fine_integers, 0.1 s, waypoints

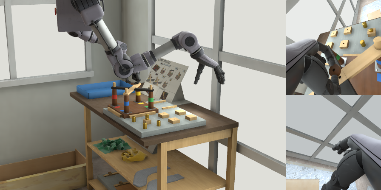R 586 -209 1235, 0 0 -100, 100 0 0, 96, tips 15 -12 123, 26 105 124, 5 106 125, -16 106 122, -40 102 103. L 335 534 1047, 1 0 -100, -87 50 -1, 12, tips 15 -27 108, 22 -63 109, 5 -45 63, -12 -43 56, -28 -40 51. Base. Camera -13 -2113 1716, 15 95 -27, 99 -15 0
58618,-20942,123510,-22208,-22211,-12,9600,1502,-1205,12306,2592,10542,12444,500,10633,12532,-1610,10618,12174,-3972,10202,10318,33537,53417,104693,-15669,27160,-37,1210,1503,-2650,10838,2231,-6264,10934,500,-4456,6258,-1176,-4271,5575,-2765,-3974,5126,0,0,0

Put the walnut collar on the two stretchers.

58634,-20985,123506,-22207,-22212,-2,9600,1499,-1201,12307,2592,10539,12445,500,10631,12533,-1610,10615,12175,-3972,10200,10320,33344,54154,103093,-15661,27234,-57,0,1557,-3085,10698,2131,-5765,10717,500,-4459,6250,-1165,-4275,5568,-2722,-3891,5189,-8,10,-2
